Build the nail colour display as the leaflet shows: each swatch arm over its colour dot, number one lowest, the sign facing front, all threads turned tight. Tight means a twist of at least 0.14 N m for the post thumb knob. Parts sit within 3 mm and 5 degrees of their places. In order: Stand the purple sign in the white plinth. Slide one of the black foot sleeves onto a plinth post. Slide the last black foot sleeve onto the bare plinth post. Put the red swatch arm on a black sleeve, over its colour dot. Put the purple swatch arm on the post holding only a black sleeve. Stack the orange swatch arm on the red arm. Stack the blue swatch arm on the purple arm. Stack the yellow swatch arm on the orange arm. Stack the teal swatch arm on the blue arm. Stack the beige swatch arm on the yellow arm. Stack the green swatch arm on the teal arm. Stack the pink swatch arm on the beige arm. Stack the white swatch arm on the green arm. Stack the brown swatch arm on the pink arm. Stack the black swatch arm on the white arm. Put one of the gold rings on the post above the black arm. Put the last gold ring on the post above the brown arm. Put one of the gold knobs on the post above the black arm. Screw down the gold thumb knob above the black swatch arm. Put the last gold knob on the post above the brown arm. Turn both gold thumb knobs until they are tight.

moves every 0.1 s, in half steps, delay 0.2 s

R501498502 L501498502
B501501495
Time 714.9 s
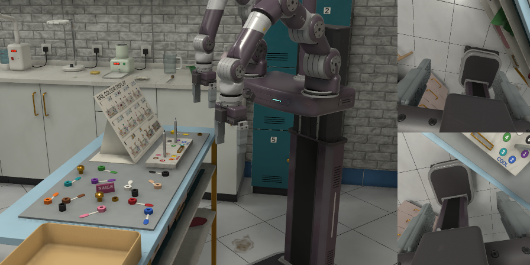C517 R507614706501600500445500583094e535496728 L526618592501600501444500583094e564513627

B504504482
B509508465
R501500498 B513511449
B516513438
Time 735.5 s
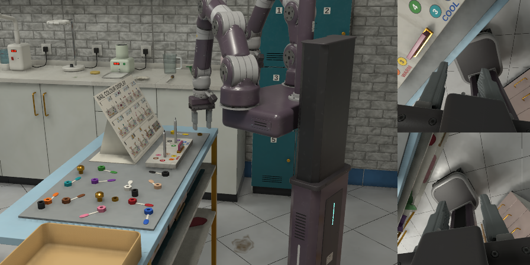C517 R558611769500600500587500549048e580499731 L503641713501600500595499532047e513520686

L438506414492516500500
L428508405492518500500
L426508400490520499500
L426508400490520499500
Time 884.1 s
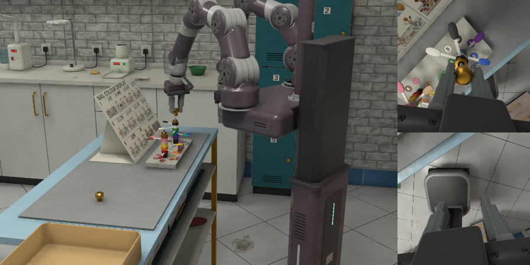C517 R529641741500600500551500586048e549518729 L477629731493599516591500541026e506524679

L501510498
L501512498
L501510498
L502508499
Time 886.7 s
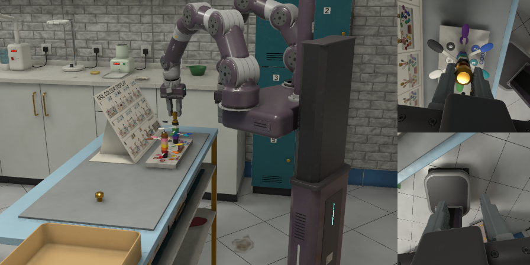C517 R529641741500600500551500586048e549518729 L476632731505598517596500473026e502528679

R461482490500432500500 L498476491499496502500
R451478489502416501500 L494460479499490502500
R448474486502406501500 L477472445498474499500
R446474486500404500503 L461496409496458499505
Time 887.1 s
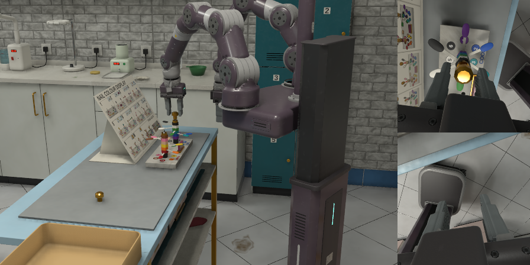C517 R523639740500600500517500598048e547517727 L476629731504599517597500475038e503524677

R443474487500404500500 L450514389496448501500
R443474489502402501500 L447522384496444501500
R445476488502402501500 L448526380494442500500
R445476488500404500500 L448526380494442498504
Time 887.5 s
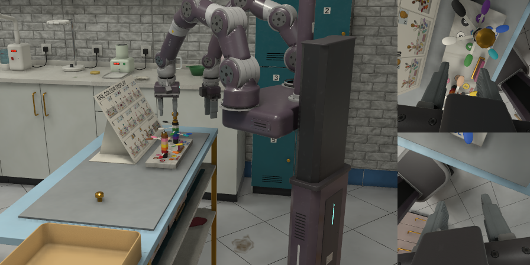C517 R511634738500600500449500586051e544517723 L468629712499599515600500506043e499520667

R445474488500404500500 L448524380494442498500
R445474488500402500500 L449524378494442498500
R445476488500402500500 L449524378494442498500
R447476490499404502500 L450526381494442498503
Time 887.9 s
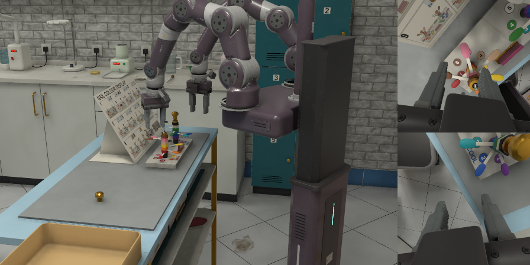C517 R499629735500600500405500532051e541518720 L457634688495599511589499546047e492520657

R447474490501402502500 L451526379492442498500
R447474488501404502500 L451524379494442498500
R449478489500406500500 L450524381494442498500
R453484490500414500500 L450524381495442496500
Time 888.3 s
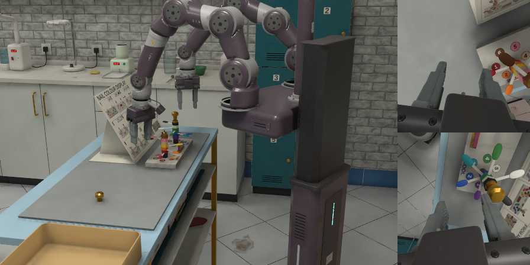C517 R487624733500600500408500462051e537520718 L446640663494600506563499578050e484523646

R464498493499434502500 L451524379497442497500
R480512496499460502500 L452524381497442497500
R494512498499482502500 L452522381497442497500
R500504500 L452522381497442497500
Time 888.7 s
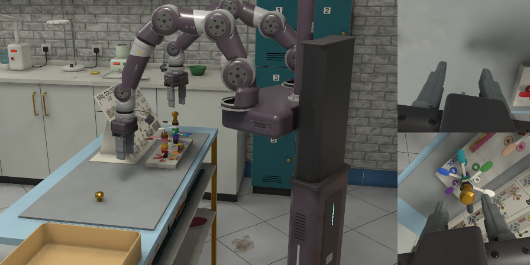C517 R478622731500600500441500419051e533525717 L435645638496600502526499597050e475530633

L455524386497444497500
L460526398499450498500
L472530427499464498500
L484530457498478499500
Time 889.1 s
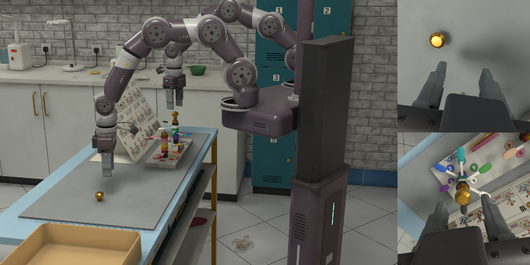C517 R477623731499600500445499417051e532525717 L426650615499600500486500599050e469539619

L493520481
hold
hold
hold
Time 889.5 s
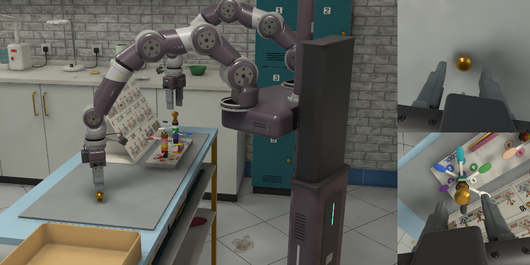C517 R477623731499600500445499417051e532525717 L422656606500600500472500596050e467544616

hold
hold
hold
hold
hold
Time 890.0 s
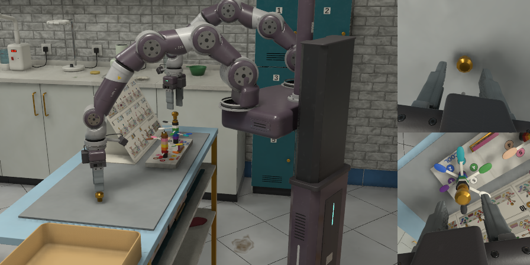C517 R477623731499600500445499417051e532525717 L422656606500600500472500596050e467544616

R504514501502500499488 L503512503502484501489
R505530504 L503526505502472501488
R503536503 L503534503500478500500
R501532502 L502530501500490500500
R504522501 L504522501
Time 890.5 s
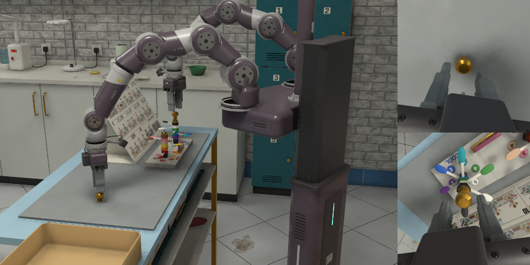C517 R477628731500600501445501417039e531528718 L422659607500600500461500592038e465548616

R504510499 L504512501
hold
R504500499
hold
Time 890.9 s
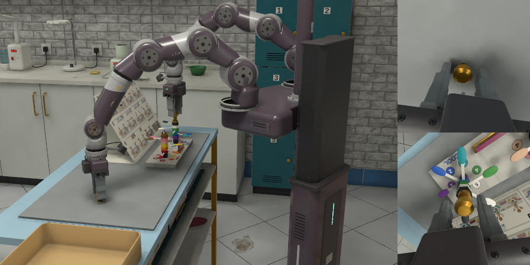C517 R477632731500600501445501417039e530530718 L422664607500600500458500591038e465551616

R502498501500500500482 L502498501500500500482
R502498501
hold
hold
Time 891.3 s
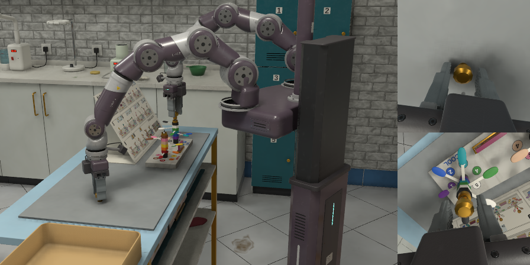C517 R477632731500600501445501417027e530530718 L422664607500600500458500591027e465551616

R504498501500500500493 L502498499500500500493
R504498501500500500504 L502498499500500500504
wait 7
L507476506500498500500
L512456516500492500500
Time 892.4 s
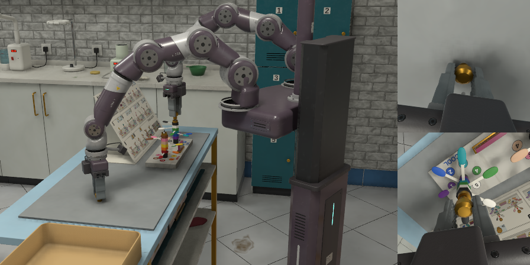C517 R477632731500600501445501417027e530530718 L422664607500600500459500591027e465551616

L525446541500476500500
L540450568500462500500
L551454588500452500500
L557458596502446499500
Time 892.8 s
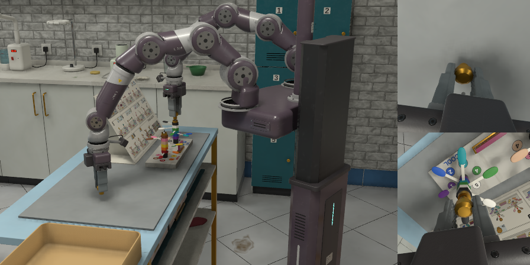C517 R477632731500600501445501417027e530530718 L425656613500600500448500586027e468541621

L558458599502444499500
L558458599502444499500
L558460599502444499500
L558460599502444499500
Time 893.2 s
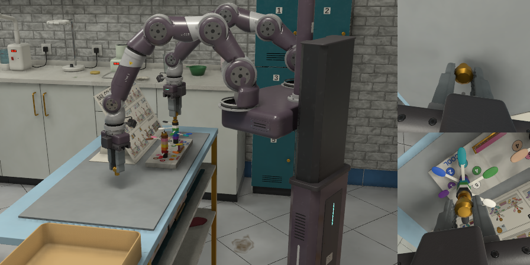C517 R477632731500600501445501417027e530530718 L436648633499600500420500560027e476529634

L558460599502444499500
L557460601502442499500
L558460599502442499500
L558458599502444499500
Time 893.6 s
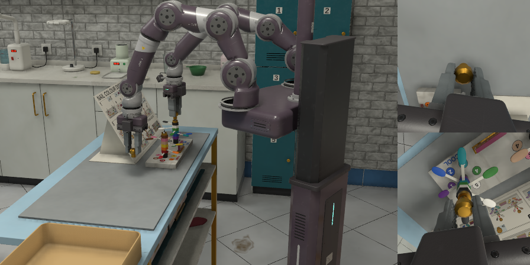C517 R477632731500600501445501417027e530530718 L448640653499600500403499523027e485521645

L558458599502444499500
L558460599502444499500
L555464594502448499500
Re500500500 L548468583502454499500e537492530
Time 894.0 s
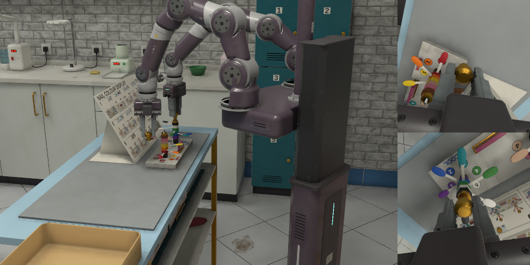C517 R477632731500600501445501417027e530530718 L459632673499600499402499482027e495515655

L535486563502464499500
L524502539502478499500
L513506521502488499500
hold
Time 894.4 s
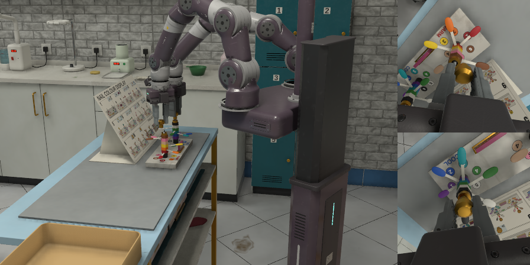C517 R477632731500600501445501417027e530530718 L467628688500600500411500454027e500515661

L504498501500500500500
hold
hold
hold
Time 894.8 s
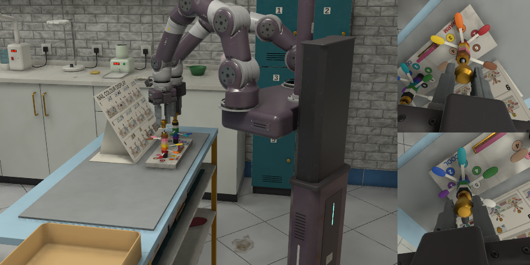C517 R477632731500600501445501417027e530530718 L468628690500600500413500451027e500515661

R502500501 L506498502
R504502501 L506502500
L506506500
R504504501 L504510501
L502510501
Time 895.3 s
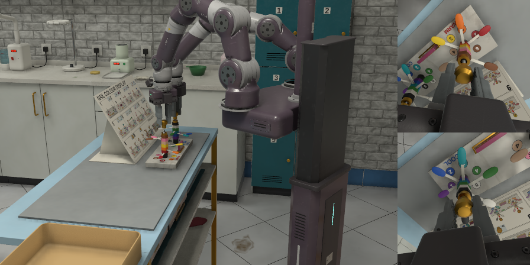C517 R477632731500600501445501417027e529530718 L468629690500600500413500451027e500516661

R504502501 L502510501
L502508501
R504502501500506500500 L502508501500506500500
R504502501499544502500 L502504501500544500500
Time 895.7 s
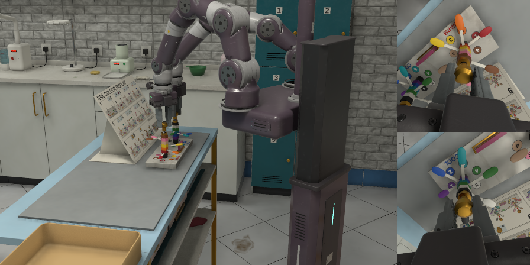C517 R477632731500600501445501417027e530530718 L468631690500600500413500451027e499517662

R502502501499584502500 L504502501500586500500
R502502501499604502500 L504502501499608502500
R504502501499608502500 L502502501499612502500
R504502501499610502500 L502502501499612502500
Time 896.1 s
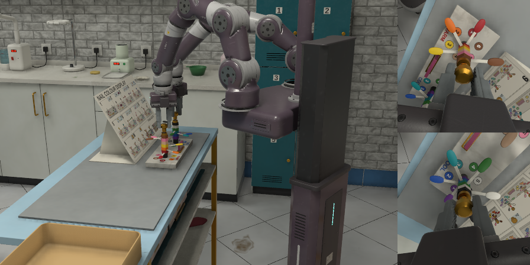C517 R477632731500600501412500453027e530530718 L468632690500600500400500500027e499517663

R504502501498612501500 L502502501499612502500
R504502501498610499500 L502502501499612502500
R504504501500610500500 L502502501499612502500
R504504501500610500500 L502500501499612502500
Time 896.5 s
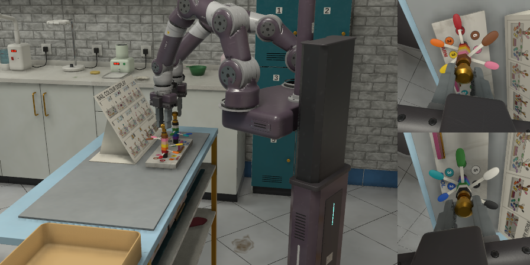C517 R477632731500600500404500529027e530531718 L469632690500600500431500572027e499517663

R504502501499610502500 L502500501499612502500
R504502501499612502500 L502502501499612502500
R504502501499610502500 L501502502499612502500
R504502501500610500500 L501500502499612502500
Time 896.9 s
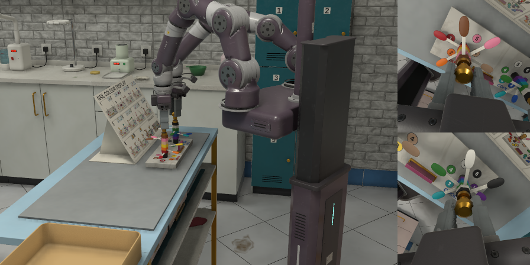C517 R477632731500600500454500589027e530531718 L469632690500600500504500600027e499517663

R504502499500610500500 L501500502499612502500
R504502499499610502500 L501500502499612502500
R504502499499610502500 L501500502499612502500
R504502499499610502500 L501500502499612502500
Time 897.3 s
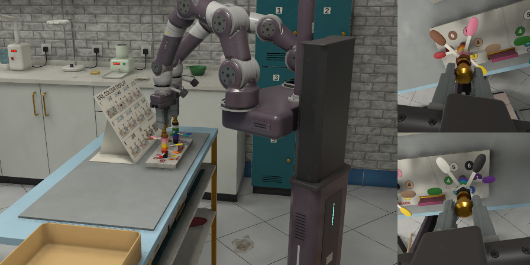C517 R477632731500600501531499595027e530531718 L469632689501600500575499566027e498517663

R504502499498610501500 L501500502499612502500
R504504499498610501500 L501500502501612502500
R504504499499608502500 L503502503501610502500
R504504499499608502500 L503500503501610502500
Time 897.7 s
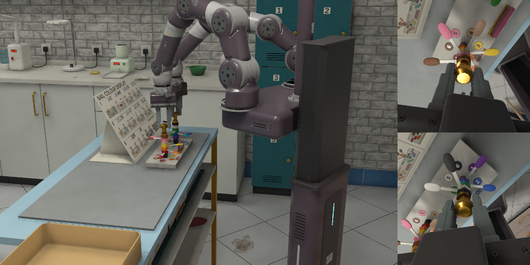C517 R477632731500600501590499544027e530531718 L468632689501600500600499491027e498517663

R504502499499610502500 L503500503499612502500
R504504499499610502500 L503502503499612502500
R504502499499610502500 L503502503501612502500
R502502499499610504500 L503500503501612502500
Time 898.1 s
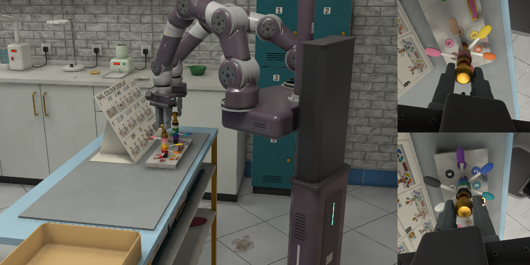C517 R477632731501600501595500468027e530531718 L468632690501600500562499422027e498517663

R502504499499610504500 L503500503501612502500
R502504499499610502500 L503500503501612502500
R502502499499602502500 L504502501500604500500
R502502499499566502500 L504502501500566500500
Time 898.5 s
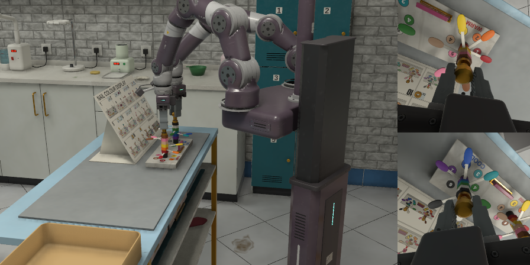C517 R477632731500600500543500410027e530531718 L468632690500600500486500401027e498517663

L504502501502528501500
hold
L504502501500500500500
hold
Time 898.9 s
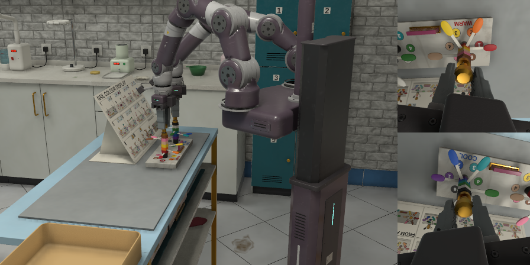C517 R477632731500600500516500401027e530531718 L468632690500600500458500409027e498517663

hold
R502498501 L502498501500500500500
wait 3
R502498501500500500510 L502498501500500500510
R502498501500500500508 L504500501500500500508
hold
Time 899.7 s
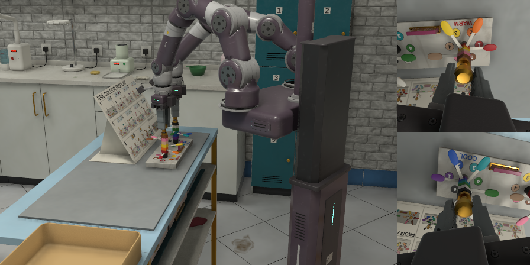C517 R477632731500600500516500401037e530531718 L468632690500600500458500409027e498517663

L504500499
R502498499500498500500 L504500499500496500500
R502500499500464500500 L504500499500462500500
R502502499500422500500 L502498499500420500500
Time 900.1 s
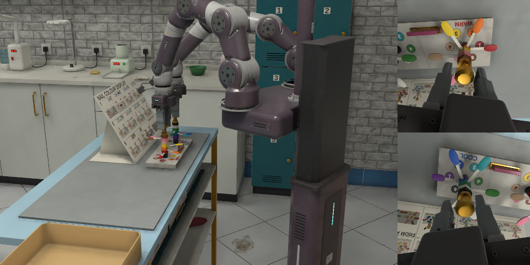C517 R477632732500600500517500401035e530531718 L469633690500600500459500409035e498517663

R504502499500396500500 L502498499502394501500
R504500499500392500500 L502498499502390501500
R502498499500390500500 L502498499501388498500
R502498501500390500500 L502498501501388498500
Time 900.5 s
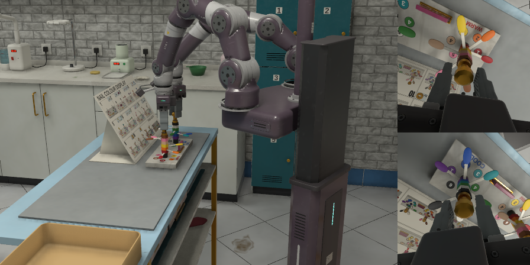C517 R477633731500600500574500432035e530531718 L469633690500600501524501403035e498517663

R502500501500390500500 L502500501500388500500
R502500501501390498500 L502500501500388500500
R502498499502390499500 L502498499501388498500
R502498499500388500500 L502498499501386498500
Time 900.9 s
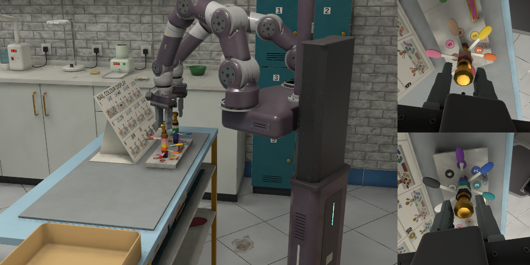C517 R477633732500600500600500506035e530531718 L468633690500600500587501451035e498517663

R504498499500390500500 L504498499500388500500
R502498501501390498500 L504498499500388500500
R502498501501390498500 L502498501501388498500
R502498499500388500500 L502498501501386498500
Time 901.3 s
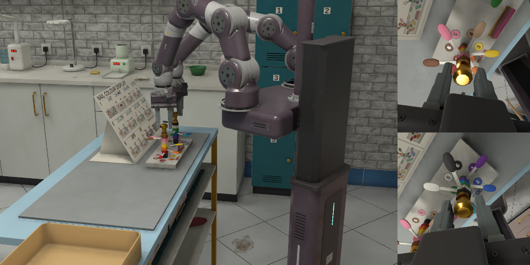C517 R477633731500600500565500576035e530531718 L469633690500600500595500530035e498517663

R504498499500388500500 L502498499500386500500
R502498499501390498500 L502498499502388501500
R502498501501390498500 L502498499502388501500
R502498501500390500500 L502500499501388498500
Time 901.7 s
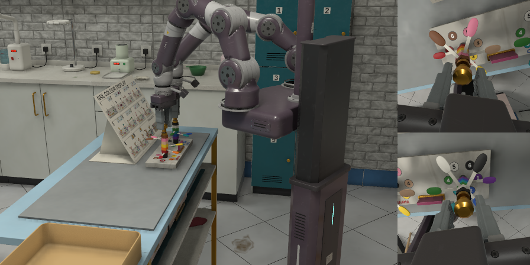C517 R477633731500600500490500600035e530531718 L469633690500600500543500590035e498517663

R502498501500390500500 L502500501501388498500
R502498499502390501500 L502498501500388500500
R502498499502390501500 L502496501500388500500
R504498499500390500500 L504498499502388501500
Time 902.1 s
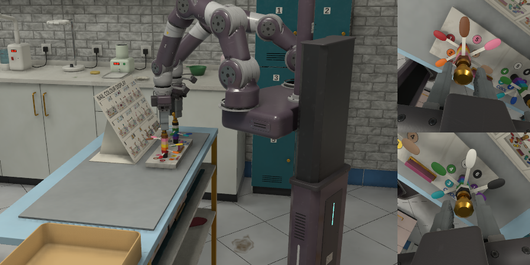C517 R477633731500600500421500562035e530531718 L468633690500600500463500593035e498517664

R502498501501390498500 L502498499502388501500
R502498501501390498500 L502498499500386500500
R502498499500390500500 L502498501500388500500
R502498499500390500500 L502498501502388501500
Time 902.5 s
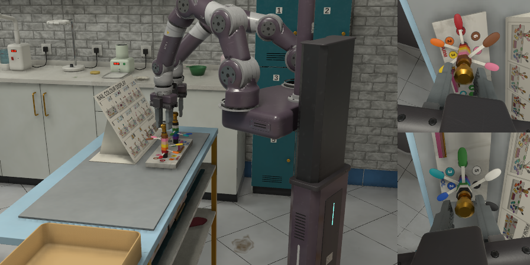C517 R477633731501600500401501486035e530532718 L469633690500600500407500536035e498517664

R502498499500388500500 L502498501502388501500
R502498501500392500500 L502498499501392498500
R502498501500426500500 L502498499500424500500
R502498501500470500500 L502498501500468500500
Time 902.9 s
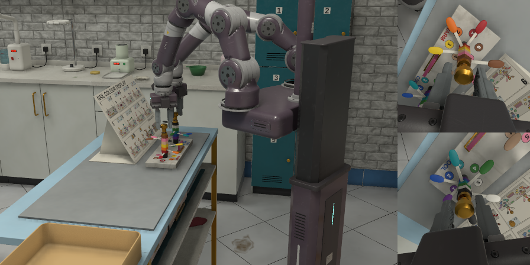C517 R477633731500600500441500419035e530531718 L469633690500600500410500457035e498517664

hold
R502498499500500500486 L502498501500500500486
L502498499
hold
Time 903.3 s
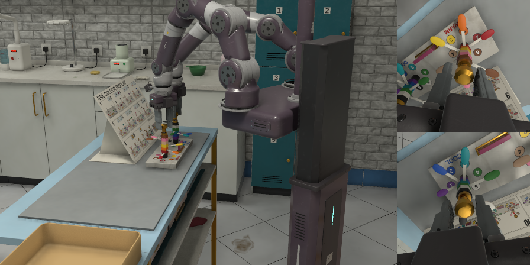C517 R477633731501600500453501412027e530532718 L468633690500600500417500445033e498517664

hold
R504500501499504502493 L504498499500504500500
R504500501499536502504 L504498499500536500493
R504498501500578500500 L504498499499578502504
R504498501500602500500 L504498499499604502500
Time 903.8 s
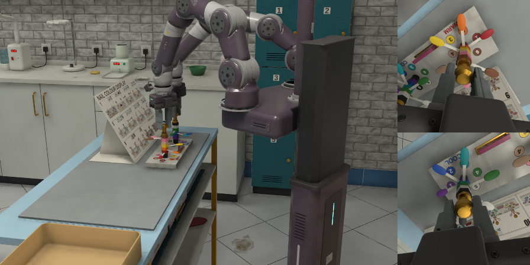C517 R477633731500600500449500414027e530531718 L468633690500600500415500448026e498517664

R504498501499608502500 L504498499499612502500
R504498501499608502500 L504498499499612502500
R504498501499608502500 L502498499499610502500
R504498501499608502500 L502498501499610502500
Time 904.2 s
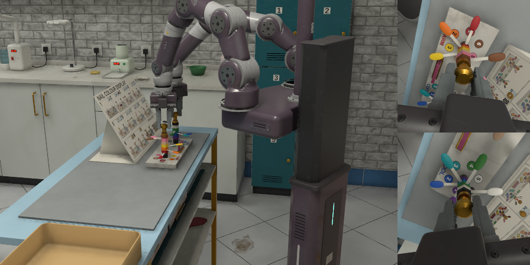C517 R477633731500600500405500469027e530531718 L469633690500600500402500519027e498517664

R504498501499608502500 L502498501499610502500
R504498501500608500500 L502498501499610502500
R504498501500608500500 L502498501499610502500
R504498501501584502500 L502498501499588502500
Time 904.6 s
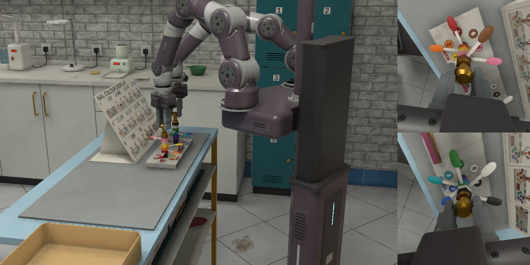C517 R477633731500600500411500546027e530532718 L469633690501600500446500584027e497517664

R504498501502556501500 L502498501499558502500
R504498501500540500500 L502498501501540502500
R504498501500536500500 L502498501501536502500
R504498499500536500500 L502498501499538502500
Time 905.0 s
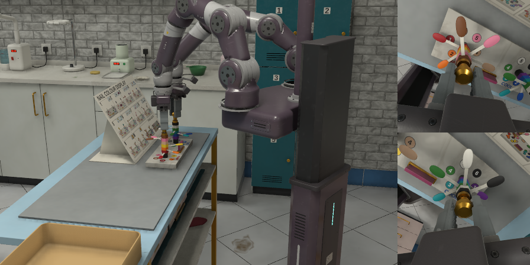C517 R477633731500600500448500585027e530532718 L469633690500600500499500600027e497517664

R504498501500538500500 L502498501500540500500
R504498501500560500500 L502498501500560500500
R504498501499586502500e499500502 L501498502499588502500e505506497
R504498501499604502500 L501498502499606502500
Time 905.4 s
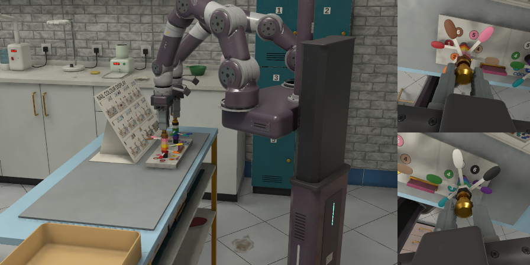C517 R477633731500600500475500597027e530532718 L469633690500600500528500596027e497517664

R504498501499608502500 L501498502499610502500
R504498501499610502500 L501498502499610502500
R504498499499608502500 L501498502499612502500
R504498499499608502500 L503496503501610502500
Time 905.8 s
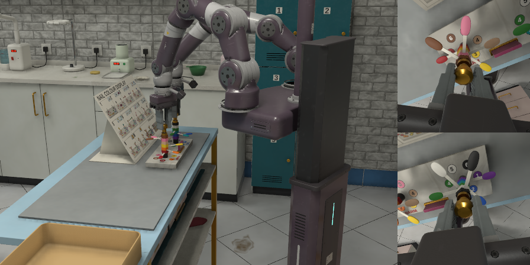C517 R477633731500600500547500588027e530531718 L469633689501600500587499550027e498517663

R504498499499608502500 L503496503501610502500
R504498499499608502500 L503496503501610502500
R504498501499608502500 L503496503501612502500
R504498501499610502500 L503496503501612502500
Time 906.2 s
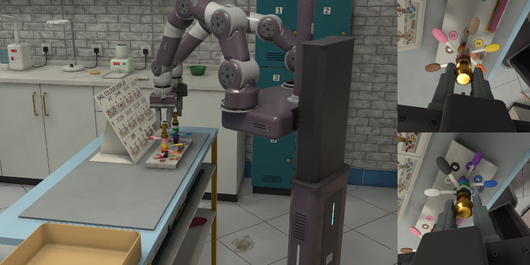C517 R477633731501600501596499529027e530531718 L468633689501600500596499473027e498517663

R504498501499608504500 L503496503501610502500
R504498501499608504500 L503496503501610502500
R504498501501608502500 L504496501501610502500
R504498501501610502500 L504496501501612502500
